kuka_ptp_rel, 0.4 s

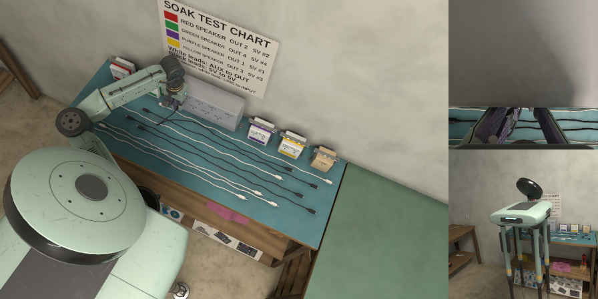R joints -71 99 83 103 -99 -93 -35, 704 154 64, 4 0 -100, 2 -100 0, 10. Torso joints 592. Base. Camera 87 -270 1225, 41 13 -90, 44 -90 7

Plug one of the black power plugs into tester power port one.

PTP_REL {A1 -0.11, A2 -0.24, A3 -0.19, A4 0.32, A5 0.26, A6 -0.03, A7 -0.20}
GRIP(19.9)
SET_base({forward 0.4, left -0.1, turn_left -0.02})
